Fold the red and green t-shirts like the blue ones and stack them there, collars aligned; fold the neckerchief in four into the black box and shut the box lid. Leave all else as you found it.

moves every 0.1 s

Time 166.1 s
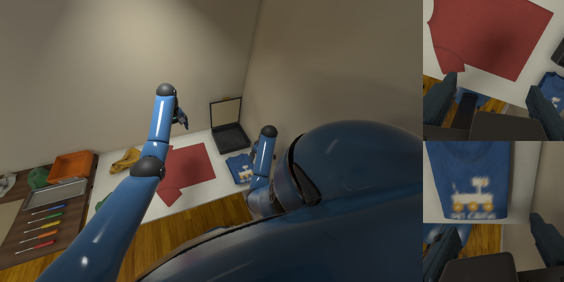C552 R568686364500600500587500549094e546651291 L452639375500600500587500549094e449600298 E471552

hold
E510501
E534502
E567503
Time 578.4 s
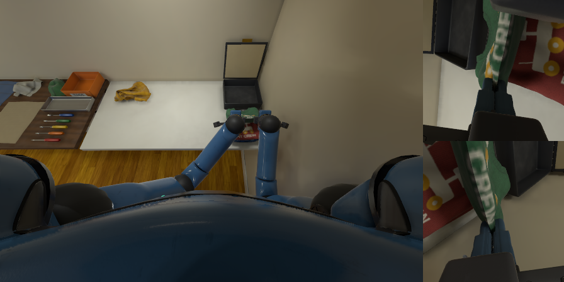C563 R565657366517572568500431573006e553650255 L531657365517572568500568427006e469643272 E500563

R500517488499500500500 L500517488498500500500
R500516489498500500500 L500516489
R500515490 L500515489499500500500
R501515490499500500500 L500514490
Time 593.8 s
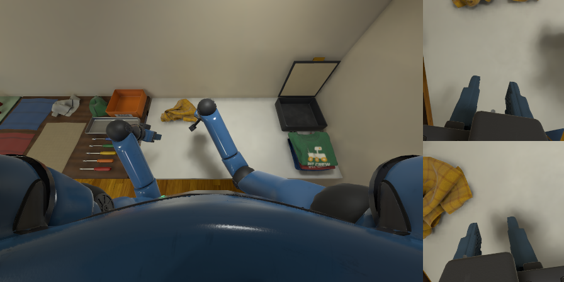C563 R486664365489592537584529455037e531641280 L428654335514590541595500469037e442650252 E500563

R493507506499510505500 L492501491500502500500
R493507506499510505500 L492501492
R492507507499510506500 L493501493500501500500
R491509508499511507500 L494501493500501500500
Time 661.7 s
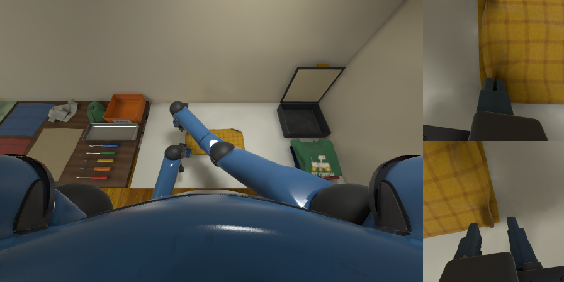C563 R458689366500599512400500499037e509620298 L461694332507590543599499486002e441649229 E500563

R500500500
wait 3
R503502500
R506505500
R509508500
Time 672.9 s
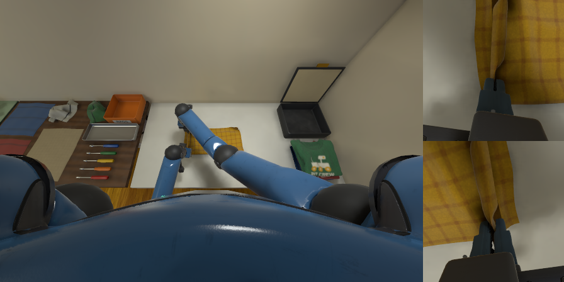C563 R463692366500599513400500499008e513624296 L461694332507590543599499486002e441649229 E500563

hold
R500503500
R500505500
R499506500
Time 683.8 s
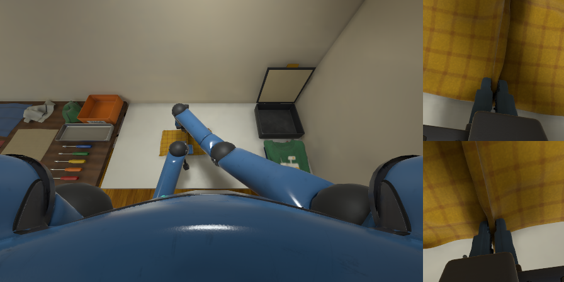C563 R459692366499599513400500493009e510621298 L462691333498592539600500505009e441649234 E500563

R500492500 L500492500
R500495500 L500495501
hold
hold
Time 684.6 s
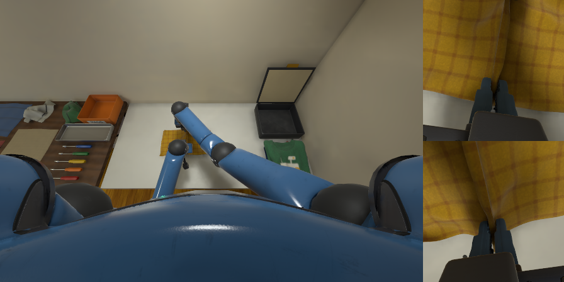C563 R459689366499599513400500493009e510622297 L462688333498592539600500505009e441649235 E500563

R500489500 L500489500
R500483500 L500484500
R500480500 L500482500
R500479500 L500481500
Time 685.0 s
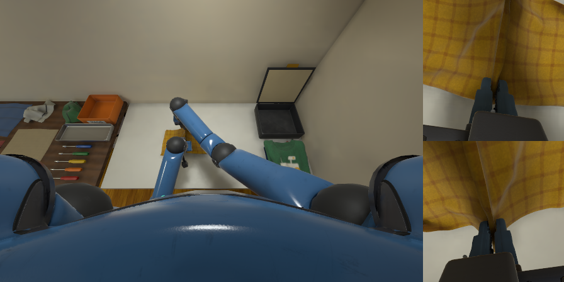C563 R459681366499599513400500493009e511622297 L461681333498592539600500505009e442650236 E500563

R500482500 L500483500
R500487500 L500487500
R500492500 L500492500
hold
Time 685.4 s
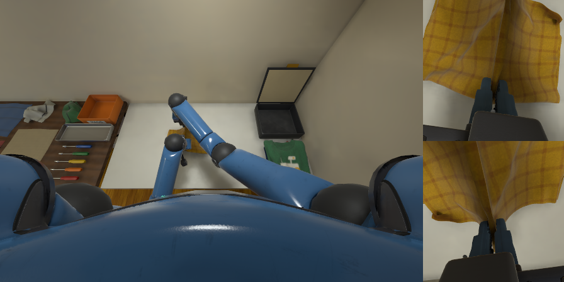C563 R459676366499599513400500493009e510622297 L461676333498592539600500506009e442650238 E500563

hold
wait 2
R500493500 L500494500
R501486500501500500500 L499486500501501500500
R501478501502501500500 L499478501502501500500
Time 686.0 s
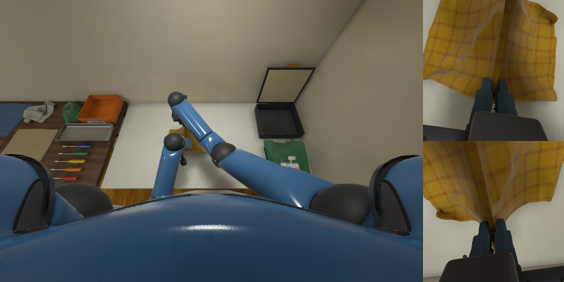C563 R459673366499599513400500494009e511622297 L461673333499592540600500505009e443650239 E500563

R502472501502502500500 L499473501502501500500
R502470501503503500500 L499471502502502500500
R503473502503503500500 L499473502503503500500
R503478502503504500500 L499478502503504500500
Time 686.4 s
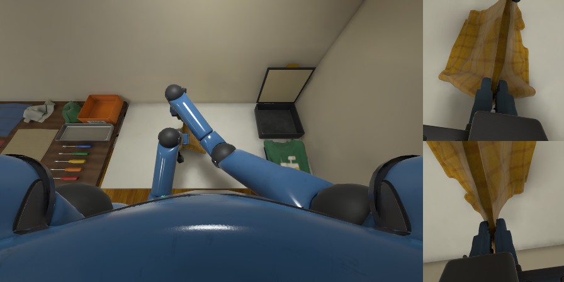C563 R460661367499598518400500497009e510622297 L461661334500590543600499502009e444650243 E500563

R505482502503505500500 L500482503503505501500
R507485502503506500500 L501484503503506501500
R510485503503508500500 L501485503503508501500
R511486503504509501500 L501486504503509501500
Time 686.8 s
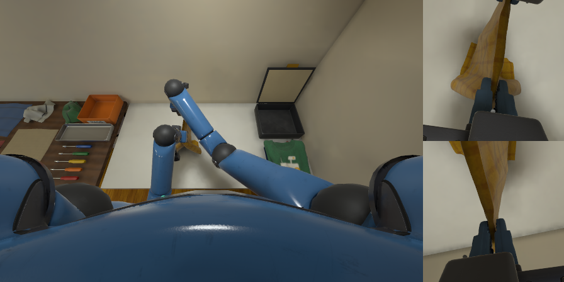C563 R463653368501597523400499507009e511622297 L461654335504588547600500492009e444650245 E500563

R512487503504509501500 L501487505503509501500
R514488503504510501500 L501487505503510501500
R514488503504510501500 L501487505503510502500
R515488503505510502500 L502488506502510502500
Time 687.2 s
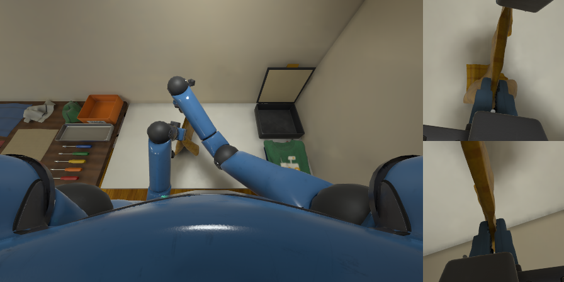C563 R469648370503596528402496522009e513624296 L461648337509586550597503477009e445650249 E500563

R516488503505511502500 L504488506502510502500
R518489503504511502500 L506489507503511503500
R520489504504511502500 L508489508503511503500
R522489504504511502500 L509489509503511503500
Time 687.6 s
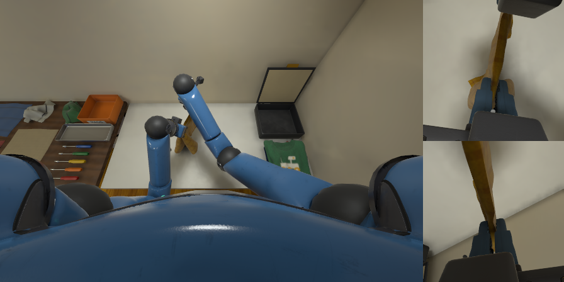C563 R477643371504594535408491537009e516627295 L464643341514585551592508462009e446650255 E500563

R523489504505512503500 L511489510503511504500
R524490504505512503500 L512490511503512504500
R524491503504512503500 L513490511502512504500
R525491503504512503500 L513490511502511505500
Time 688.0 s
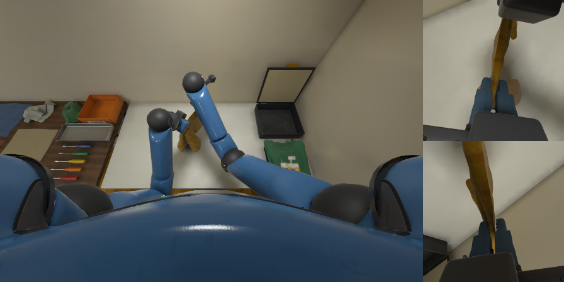C563 R486639373506592540415484551009e520629294 L468639345518583552584515448009e448649262 E500563

R524492504504511503500 L513491512503511505500
R524492504504511503500 L513492512503511504500
R524493504504511503500 L514493512502510504500
R526493504504511503500 L516492512502510505500
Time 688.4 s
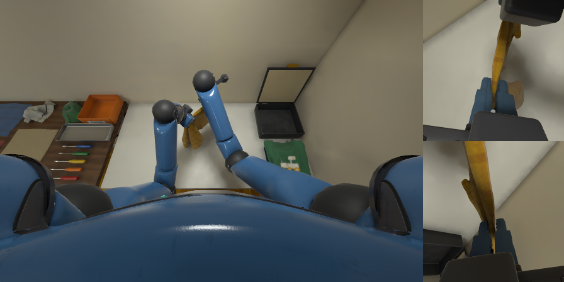C563 R498635375509589544428475565009e525631294 L475635351521583552572523434009e450647270 E500563

R526493504504511503500 L517493513502510506500
R527493504504511503500 L518493514502510506500
R527494504504511503500 L520493514503510505500
R527494504504511504500 L520494514503510505500
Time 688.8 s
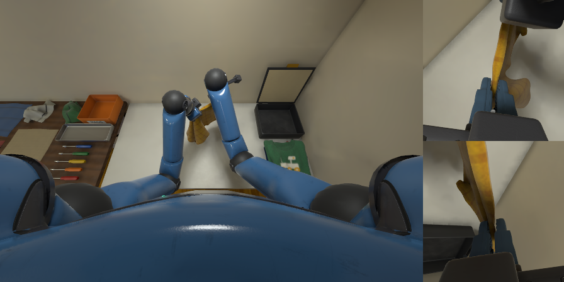C563 R510632377513587548441468574009e529633294 L483632357521583551558531425009e455644277 E500563

R527494503504511504500 L520495514502509506500
R527495503503510504500 L520495514502509506500
R527497504503510504500 L521496514503509506500
R527497504503510504500 L522496514503509506500
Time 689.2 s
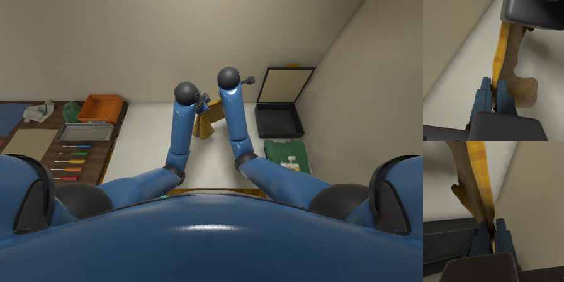C563 R522630378515585550456460581009e534634294 L492630364521584551544539419009e460640284 E500563

R527498503503510503500 L523497514502509505500
R527498503503510504500 L523498514502509505500
R528497503503509504500 L524497515503509506500
R528497503503509504500 L525497514503509506500
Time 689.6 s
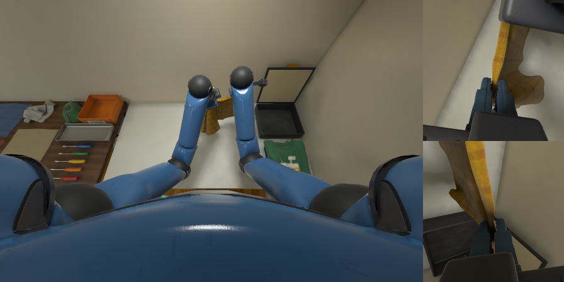C563 R534629380517584551471454584009e539635294 L503629370521584551528545415009e466636289 E500563

R527498503502509504500 L524498513502508505500
R526499503502508504500 L524499512502507505500
R525499502502507503500 L523499511502506504500
R525500502501506503500 L523498510502506503500
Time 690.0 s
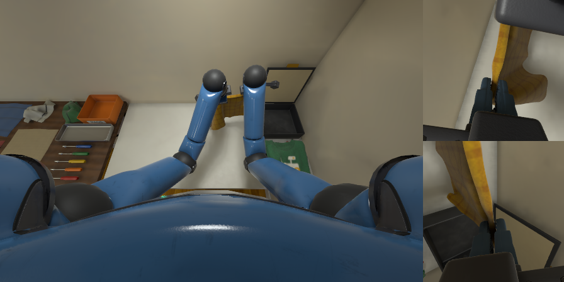C563 R546629381519583552485450585009e544636295 L513629376520584551515549414009e472632293 E500563

R525500502501505503500 L524499509502505503500
R525499502501505503500 L525499508501505504500
R525499502501505503500 L525499508501505504500
R523500502501505502500 L523499507501504503500
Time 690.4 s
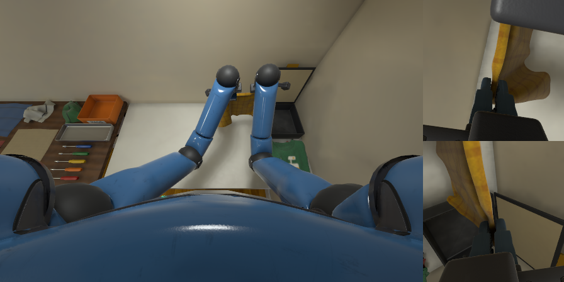C563 R557629382518584551494449586009e550636296 L524629380519584551505551414009e478627297 E500563

R520500501501504502500 L520499506501503502500
R515499501 L515499504501502502500
R509499500500502501500 L509499502500502501500
R504500500 L504499501500501500500
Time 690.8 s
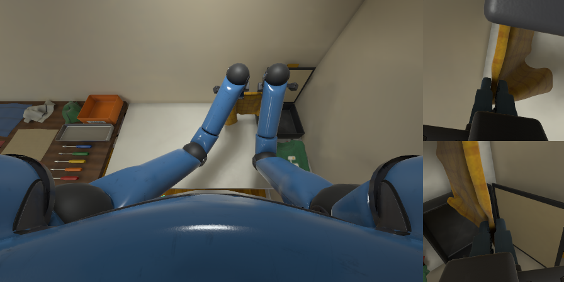C563 R564629383519584551499448585009e552635296 L531629382518584550500551414009e482624298 E500563

hold
hold
hold
R500499499
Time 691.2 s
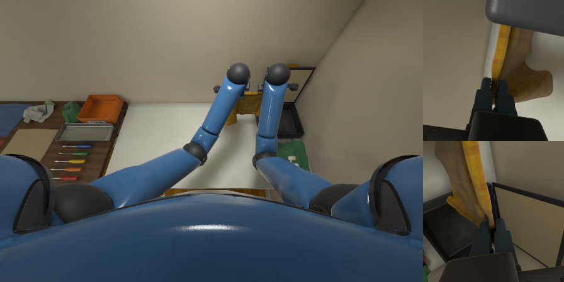C563 R565629383519584551500448586009e553635296 L531629382518584550500551414009e482623298 E500563

hold
hold
hold
hold
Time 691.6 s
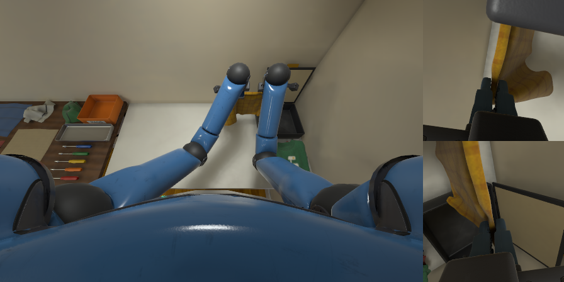C563 R565629383519584551500448586009e553635296 L531629382518584550500551414009e482623298 E500563

hold
hold
hold
hold
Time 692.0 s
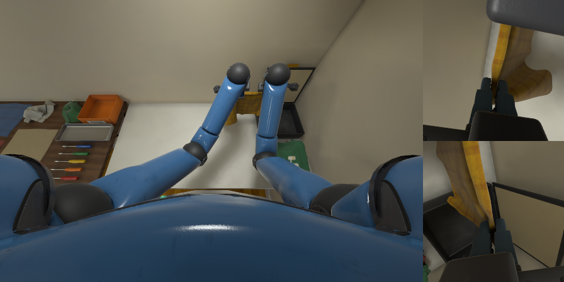C563 R565629383519584551500448586009e553635296 L531629382518584550500551414009e482623298 E500563

hold
hold
hold
hold
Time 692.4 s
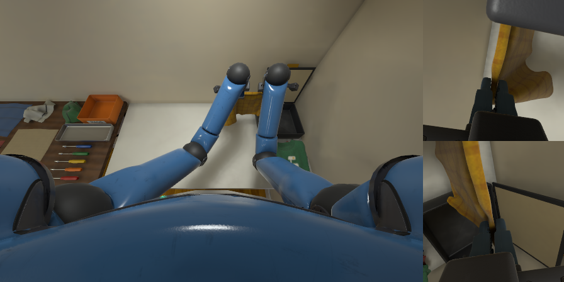C563 R565629383519584551500448586009e553635296 L531629382518584550500551414009e482623298 E500563

hold
hold
hold
hold
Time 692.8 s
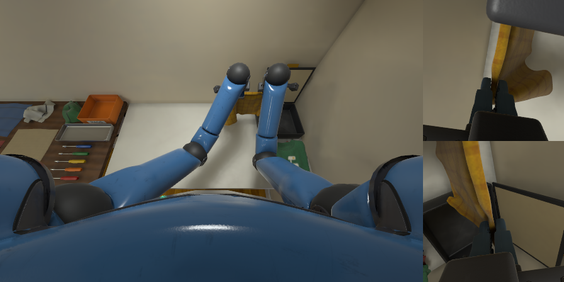C563 R565629383519584551500448586009e553635296 L531629382518584550500551414009e482623298 E500563

hold
hold
hold
hold
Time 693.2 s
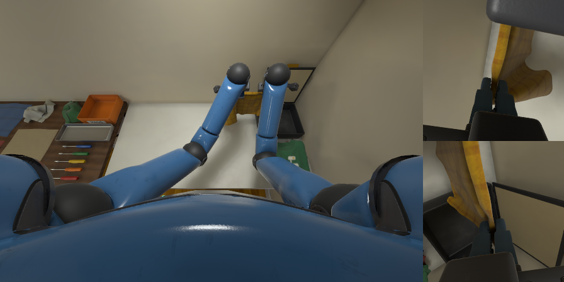C563 R565629383519584551500448586009e553635296 L531629382518584550500551414009e482623298 E500563

hold
hold
hold
B500499500
B500494500
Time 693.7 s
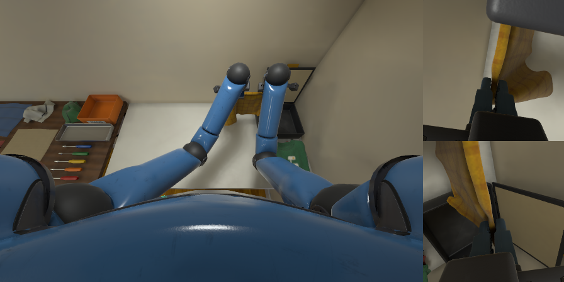C563 R565629383519584551500448586009e553635296 L531629382518584550500551414009e482623298 E500563

B501484500
R502500500 B501472500
B501462500
B502454499
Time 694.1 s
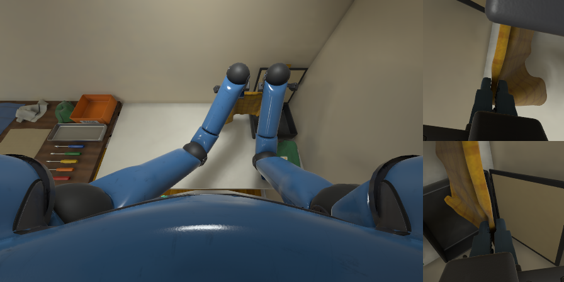C563 R565629383519584551499448586009e551635296 L532628382519584550500551414009e480623298 E500563

B502449499
B502447500
B502448500
B502451500
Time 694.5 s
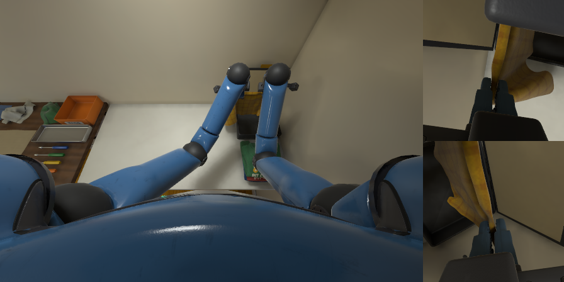C563 R564629383519584551500448586009e550635296 L531629382518584550500551414009e479623298 E500563

B502456500
B501463500
B501473500
B501485500
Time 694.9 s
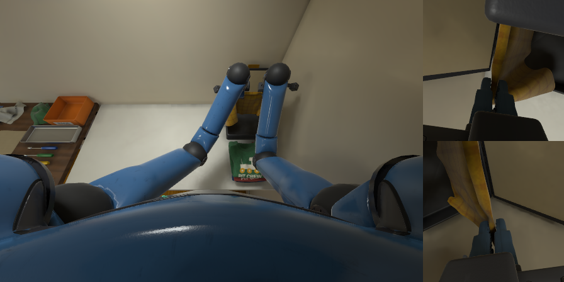C563 R564629383518584551500448586009e550635296 L531629382518585550500551414009e479623298 E500563

hold
hold
hold
hold
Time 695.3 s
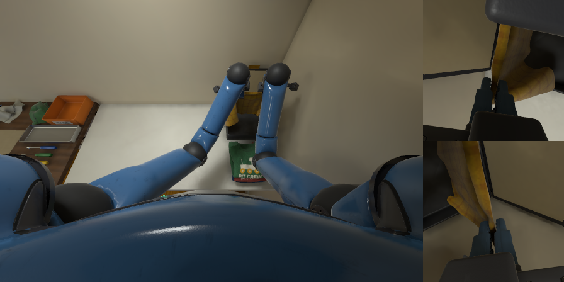C563 R565628383519584551499448586009e554635296 L532628382519584550500551414009e483623298 E500563

hold
hold
hold
hold
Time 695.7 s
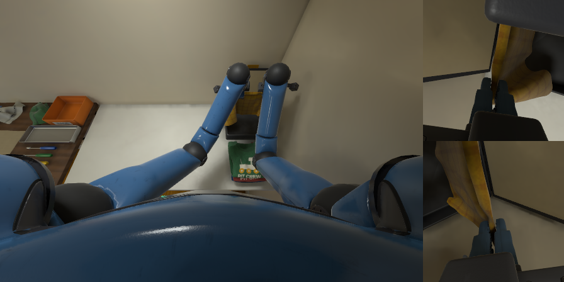C563 R564629383519584551500448586009e552635296 L531629382518584550500551414009e481623298 E500563

hold
hold
hold
hold
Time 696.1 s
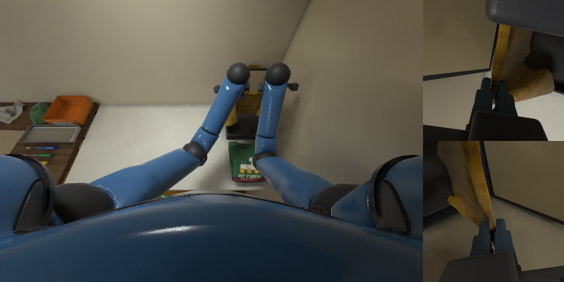C563 R564629383519584551500448586009e553635296 L531629382518584550500551414009e482623298 E500563

hold
R500501500 L500501500500500499500
R500502499499500500500 L500502500499501498500
R501504499498500499500 L500504500499502497500
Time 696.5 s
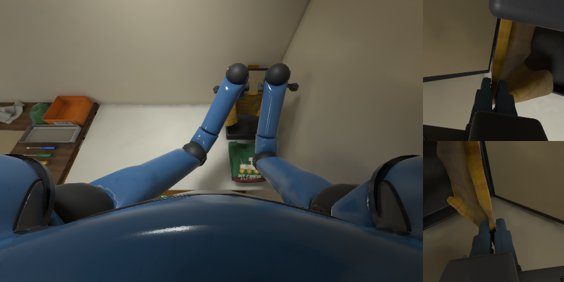C563 R565629383519584550500449586009e553635296 L532629382520584550500551414009e482624299 E500563

R502505500498500499500 L501505499498503495500
R502507500498501499500 L502507500497503494500
R502507499498501499500 L502508500497503493500
R501508499497500499500 L502508500498504493500
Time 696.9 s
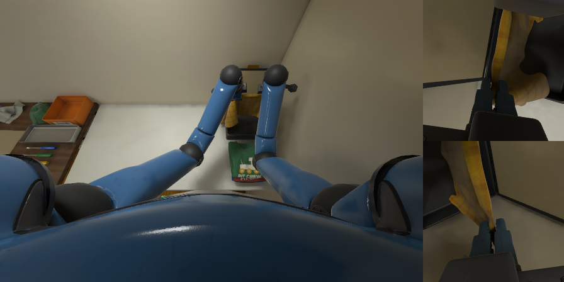C563 R566633383521586547500452588009e553636296 L532633382531584545501547412009e478625299 E500563

R502508499497500499500 L502508500498504493500
R502507499498500499500 L502507500498503494500
R502506499498500499500 L502506499498502495500
R501504499 L501504499498502496500
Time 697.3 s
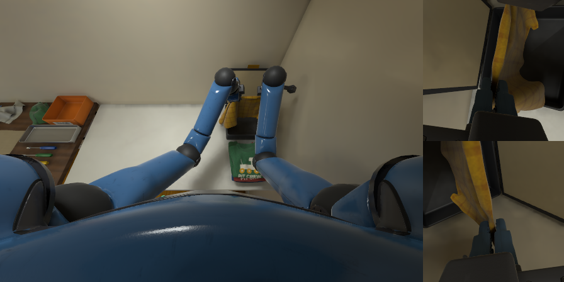C563 R566636383522587544499455589009e553636295 L533636382540582541501544410009e475627298 E500563

R500502500499501500500 L500503500499502497500
R500501500 L500501500
hold
hold
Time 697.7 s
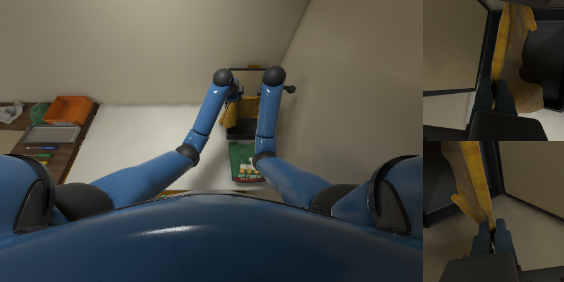C563 R566636383522587543500456590009e553636296 L533636382542582540500544410009e474628298 E500563

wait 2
R501499499 L501499500
hold
L500499499
L500499499
hold
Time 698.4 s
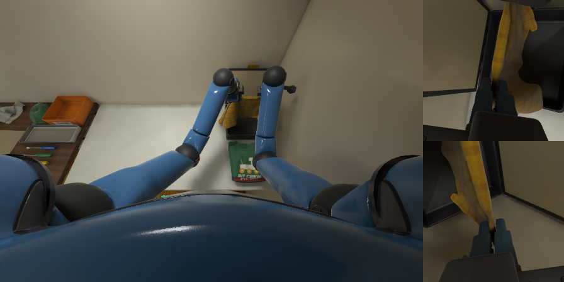C563 R567636382522587543500456590009e553636296 L534636382542582540500544410009e474627298 E500563

hold
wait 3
B499503500
B498512500
B496524500
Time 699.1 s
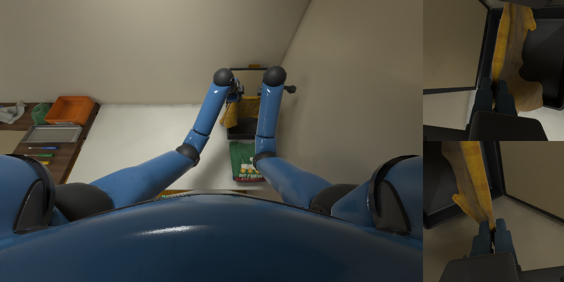C563 R566637382522588543500456590009e552636295 L533636382541582540500544410009e474627298 E500563

B493535500
B491544500
B491550500
B490553500
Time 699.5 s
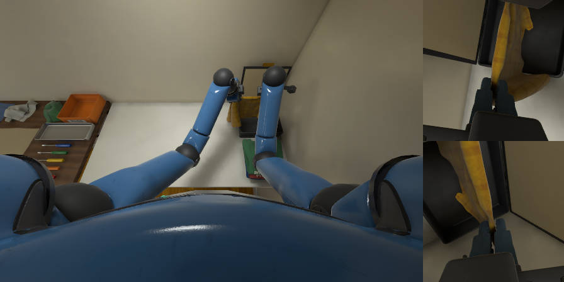C563 R567636383522587543500456590009e556636296 L534636382542582540500544410009e478627299 E500563

B490552500
B491549500
B492544500
B493536500
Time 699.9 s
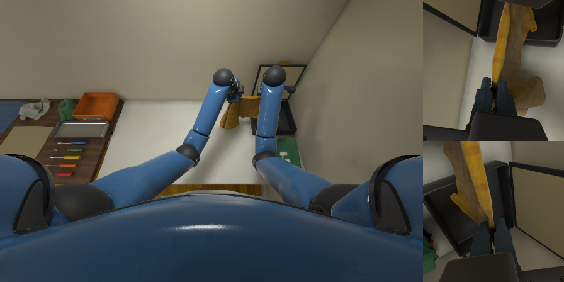C563 R567636382523587543500456590009e556636296 L534636382542582540500544410009e477627299 E500563

B495526500
B497515500
hold
hold
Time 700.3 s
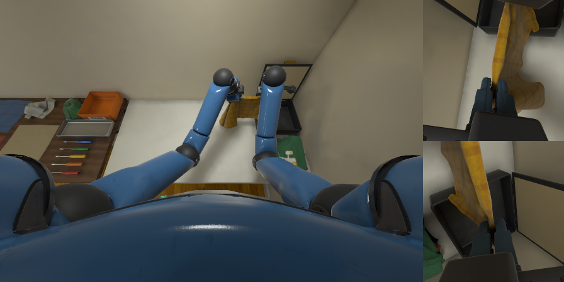C563 R567636382523587543500456590009e554636296 L534636382542581540500544410009e475627298 E500563

hold
R500500500
hold
hold
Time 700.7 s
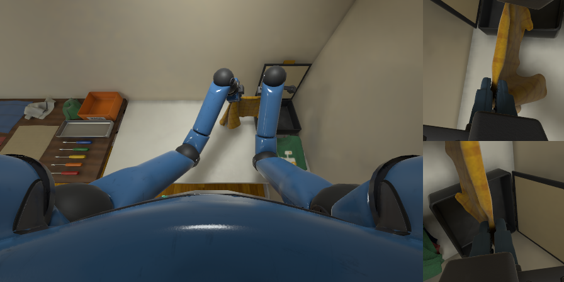C563 R567636382522587543500456590009e553636296 L534636382542582540500544410009e475627298 E500563

hold
hold
hold
hold
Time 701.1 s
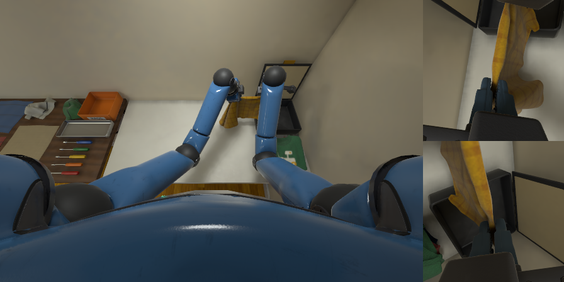C563 R567636382522587543500456590009e552636295 L533636382542582540500544410009e474627298 E500563

hold
hold
hold
hold
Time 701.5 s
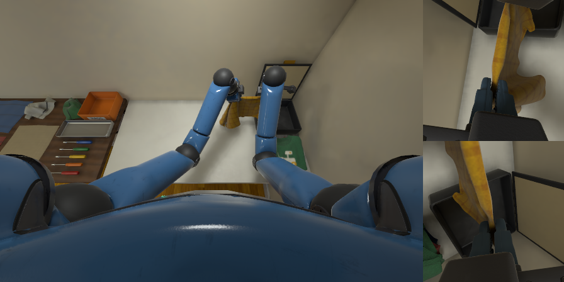C563 R567636382522587543500456590009e553636296 L534636382542582540500544410009e475627298 E500563

hold
hold
hold
hold
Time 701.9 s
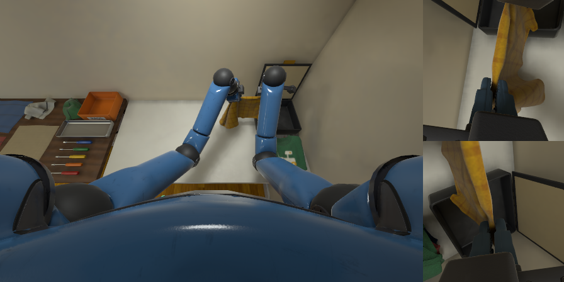C563 R567636382522587543500456590009e553636296 L534636382542582540500544410009e474627298 E500563

hold
hold
hold
hold
